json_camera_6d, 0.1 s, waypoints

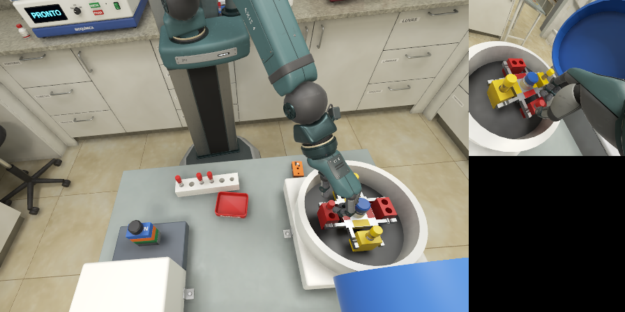R 220 99 524, 9 63 77, 52 63 -58, 24, tips 15 27 125, 24 67 126, 7 66 126. Base. Camera 669, -8 -59 -80
{"arm": {"position": [0.220, 0.099, 0.524], "rotation": [0.848, -0.457, 0.268, 0.521, 0.630, -0.575], "gripper": 0.024, "thumb": [0.015, 0.027, 0.125], "index": [0.024, 0.067, 0.126], "middle": [0.007, 0.066, 0.126]}, "base": [0.000, 0.000, 0.000]}

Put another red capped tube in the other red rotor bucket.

{"arm": {"position": [0.188, 0.072, 0.522], "rotation": [0.848, -0.457, 0.268, 0.521, 0.631, -0.574], "gripper": 0.026, "thumb": [0.015, 0.027, 0.124], "index": [0.024, 0.067, 0.126], "middle": [0.007, 0.067, 0.125]}, "base": [0.000, 0.000, 0.000]}
